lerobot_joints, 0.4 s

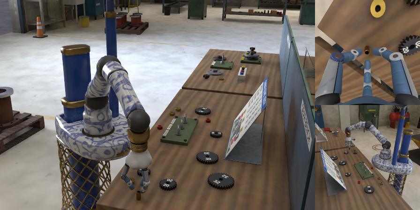R joints 13 44 3 71 -3 66 -68, 618 -108 915, 0 -1 -100, 52 86 -1, 30, tips 0 -23 147, 20 12 147, -20 12 147. Torso joints 488. Base. Camera 1531 -663 1648, -77 53 -37, 56 83 1
{"j1.pos": 12.5, "j2.pos": 43.7, "j3.pos": 2.9, "j4.pos": 70.7, "j5.pos": -2.6, "j6.pos": 65.7, "j7.pos": -68.3, "grip.pos": 21, "thumb_x.pos": 0.0, "thumb_y.pos": -22.9, "thumb_z.pos": 146.6, "index_x.pos": 20.3, "index_y.pos": 11.8, "index_z.pos": 146.8, "middle_x.pos": -20.1, "middle_y.pos": 11.7, "middle_z.pos": 146.8, "t1.pos": 488.4, "forward.pos": 0.0, "left.pos": 0.0, "turn_left.pos": 0.0}

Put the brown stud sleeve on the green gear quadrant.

{"j1.pos": 12.6, "j2.pos": 45.5, "j3.pos": 2.9, "j4.pos": 72.3, "j5.pos": -2.7, "j6.pos": 62.3, "j7.pos": -68.3, "grip.pos": 6, "thumb_x.pos": 0.0, "thumb_y.pos": -12.7, "thumb_z.pos": 145.8, "index_x.pos": 10.3, "index_y.pos": 5.9, "index_z.pos": 145.2, "middle_x.pos": -10.2, "middle_y.pos": 5.8, "middle_z.pos": 145.2, "t1.pos": 488.4, "forward.pos": -0.1, "left.pos": -0.1, "turn_left.pos": 0.0}
